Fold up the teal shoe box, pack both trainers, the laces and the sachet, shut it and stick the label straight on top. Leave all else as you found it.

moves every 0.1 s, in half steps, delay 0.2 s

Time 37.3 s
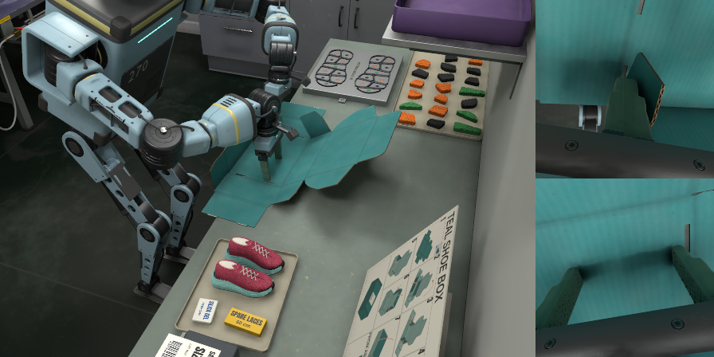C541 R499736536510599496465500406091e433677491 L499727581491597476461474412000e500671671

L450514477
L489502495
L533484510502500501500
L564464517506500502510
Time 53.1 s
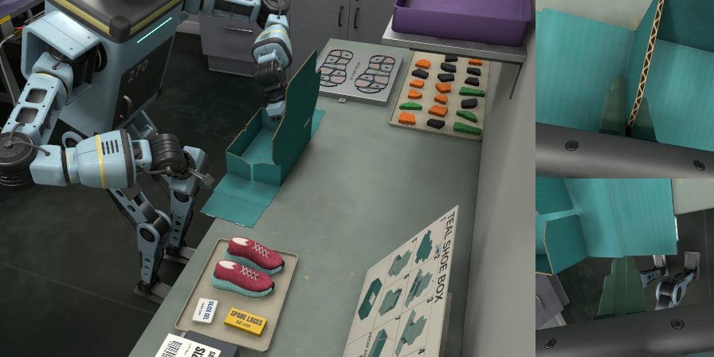C541 R457716496531584544466553422000e365659455 L516735577536592484459500409002e502670662

R501502498
R487522482
R468544461502500501500
R458556452
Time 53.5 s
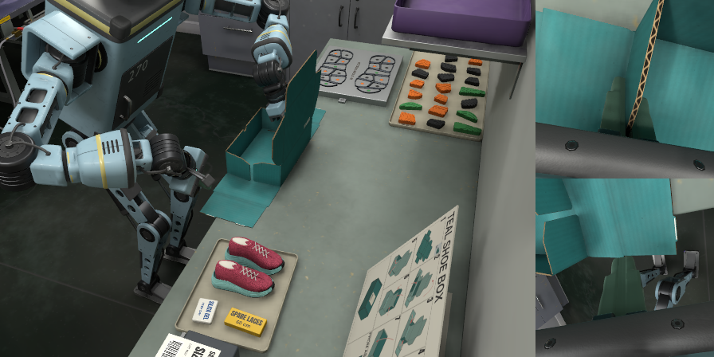C541 R455718494531584544466553422000e364659455 L516735577536592484459500409002e502670662

R458558450502502499500
R468560461
R480562477
R501568504
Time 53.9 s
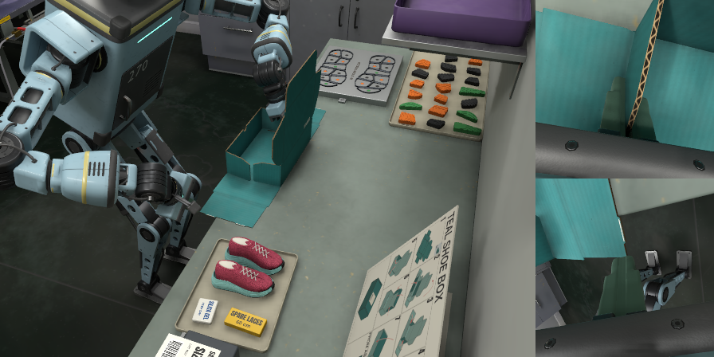C541 R446730484531583545466554423000e357659456 L516735577536592484459500409002e502670662

R521570529e542532500
R529556542
R529534542
R517490528
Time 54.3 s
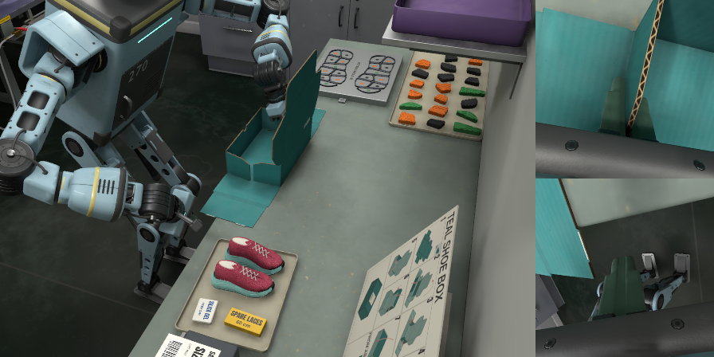C541 R449744489531583545466554423000e363665456 L516735577536592484459500409002e502670662

R508444509502500501500
R506420502
R509420511502500501510
R515422519502500499500
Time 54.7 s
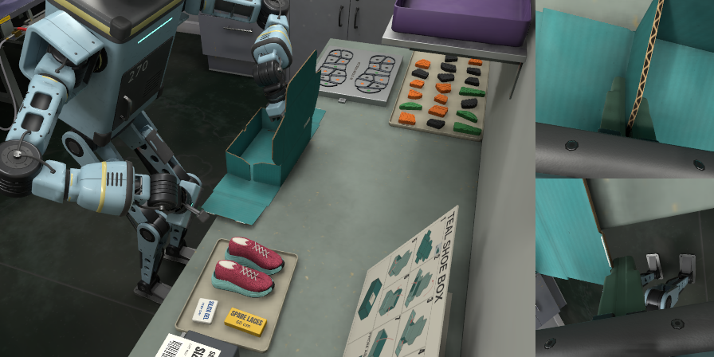C541 R452735493531583546466555424000e363663455 L516735577536592484459500409002e502670662

R519422528507500498527
R527430537509500496500
R535436546512500495532
R538450555514498494500
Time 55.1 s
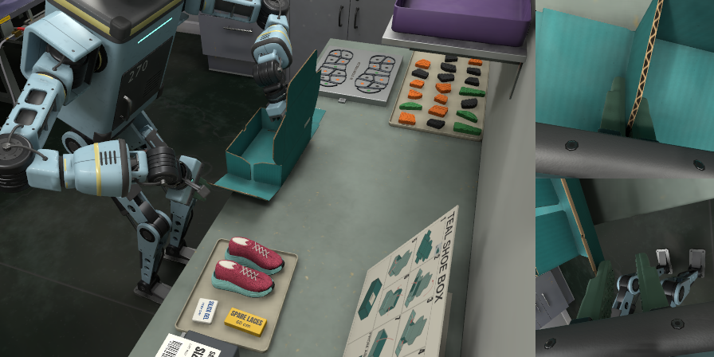C541 R455718498533581549466558426029e364659455 L516735578536592484460500408002e502670662

R542464564519500491529e535506500
R542480571519500491500
R539492572517500492510
R536504575512500495500
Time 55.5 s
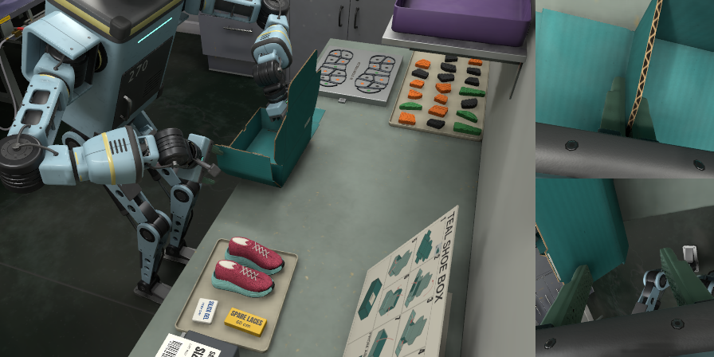C541 R463710512537572559471569434072e371661455 L516735578536592485460500408002e502670662

R537512573507500496500
R531522565502500501500
R525528551495500503497
R518526537486500506500e554502509
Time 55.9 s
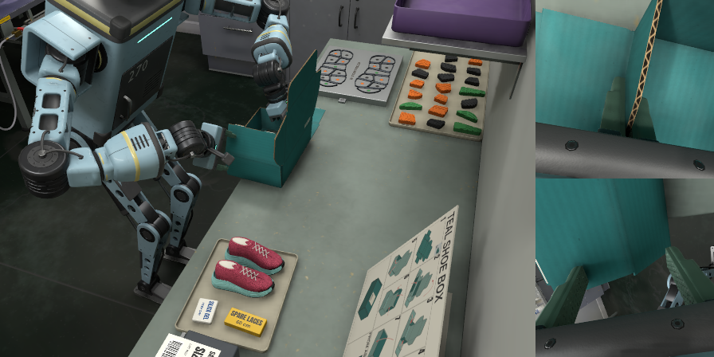C541 R471712528539567563472574438079e382667457 L516735578536592484460500408002e502670662

R513522527478498512494
R511518520468498516500
R507516512463498520496
R504514507460498522500
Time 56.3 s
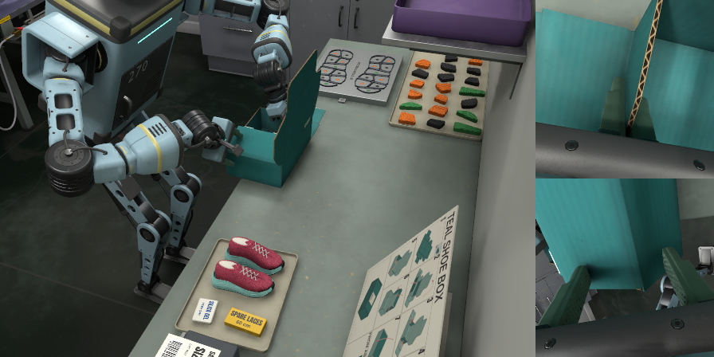C541 R474716534532579552468561427073e395667460 L516735578536592484459500409002e502670662

R504514501458498521494
R502518499458500521500
R501522496458500521491
R500526494460498522500e571480542
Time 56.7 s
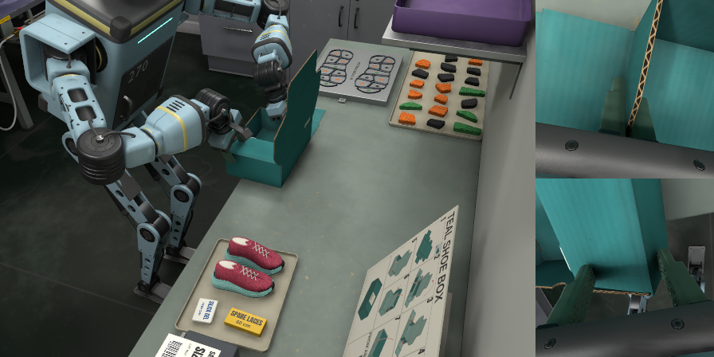C541 R474719535518595526461531413064e411663466 L516735578536592484459500409002e502670662

R498530491465498519486e561486541
R497534489475500514500e538498528
R496540491488500507495
R496540491494500505500
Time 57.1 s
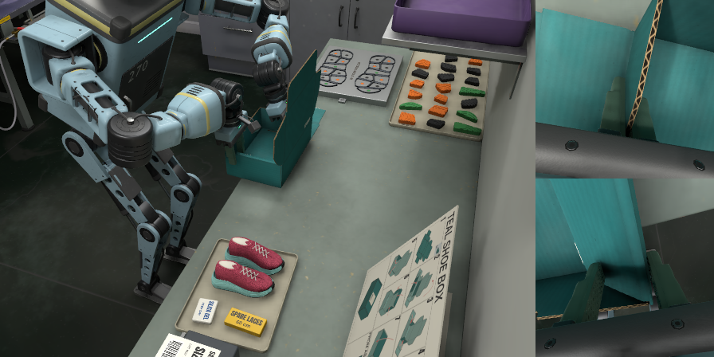C541 R474725534505600501459503409042e424660474 L516735578536592484460500409002e502670662

R500536494499500504497
R501530496501500502500
R500526494501500502490
R498518491
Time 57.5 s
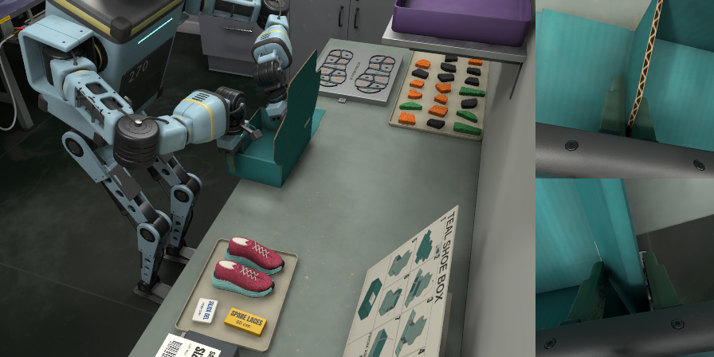C541 R473732533502600499459500409036e424664475 L516735578536592484460500409002e502670662

R497516489500500500490
R494516484498500501490
R493516481497500503490
R492516479495502503490
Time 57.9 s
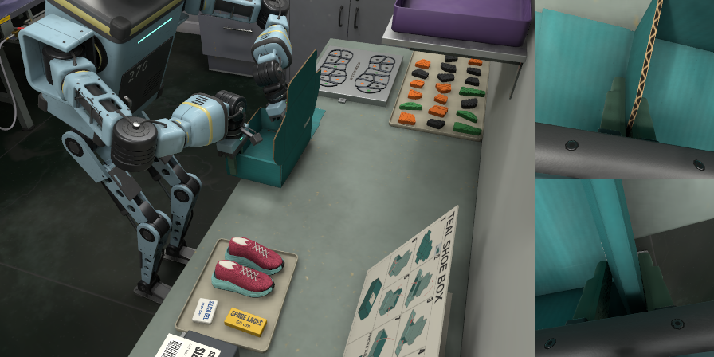C541 R473733532503600501459502409027e423664474 L516735578536592484460500409002e502670662

R492516479495502503490
R493516481494502505490
R494516484493500504490
R494516484494500505490
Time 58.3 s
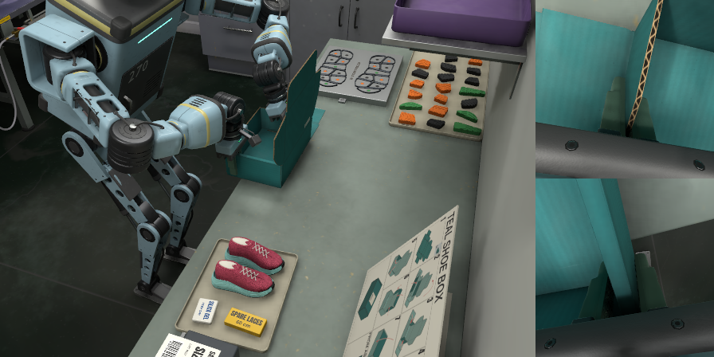C541 R473733531504600502459503409020e421664473 L516735577536592484460500408002e502670662

R496516486494502505491
R497516489494502505493
R498514493497502503495
R498514493499502504497
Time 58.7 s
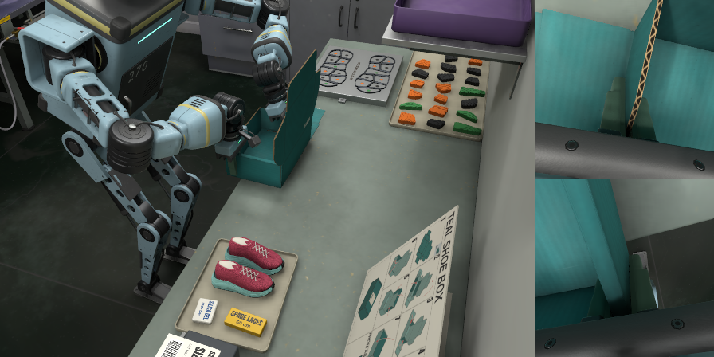C541 R472733530503600500459501409010e421664473 L516735577536592484460500409002e502670662

R495514494504500509500
R492512498507502519500
R492510498511502526500
R492510498513502527500
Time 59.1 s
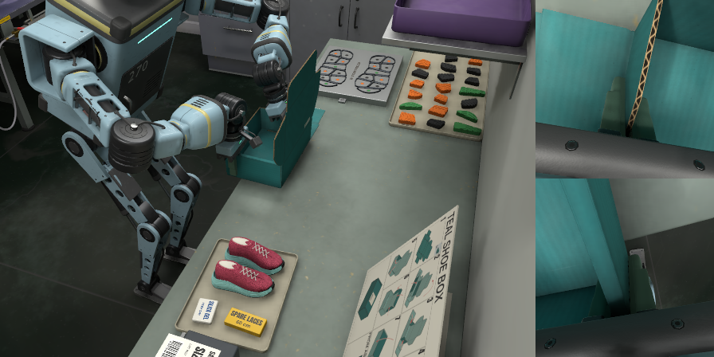C541 R471733530496600501460500408010e422664474 L516735577536592484460500409002e502670662

R494508498511502526500
R494508498511502526500e511504512
R496510499512502524500
R499514498509502519500
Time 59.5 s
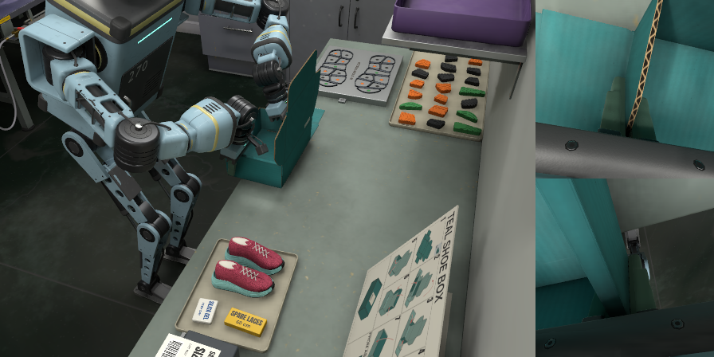C541 R469733531478597509460500408010e425665476 L516735577536592484460500408002e502670662

R498516499508504515500
hold
hold
R499512498505502512495 L499516498
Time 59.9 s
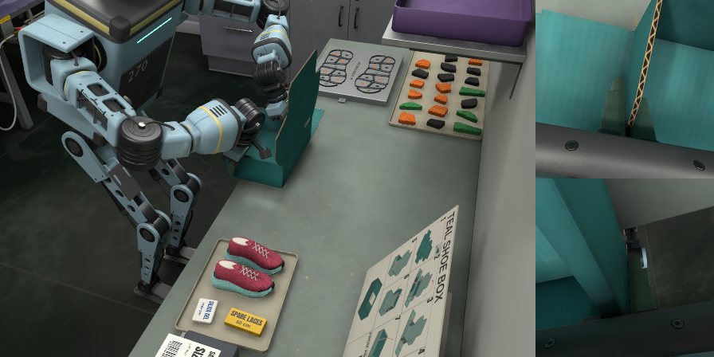C541 R469734531473596511460500408010e425666477 L516735577536592484460500408002e502670662

R499510498 L496512493499502498512
L496512491
L497512495499500496500
hold
L494504498
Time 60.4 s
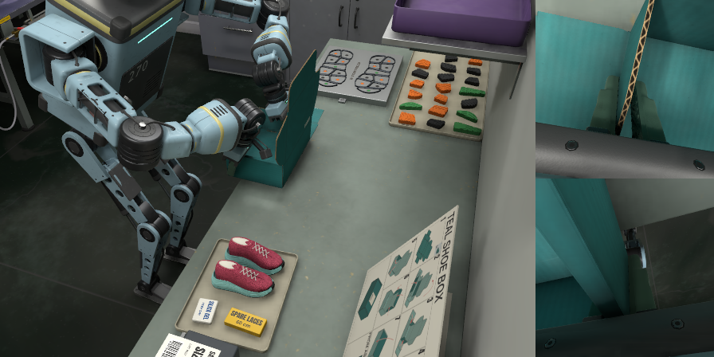C541 R469734530473596511461500408009e426666477 L516734577536592484459500409014e502670661

L480468505e505482506
L468424511e509462513
L465398513e508452515
L470398518499500502500e507452519
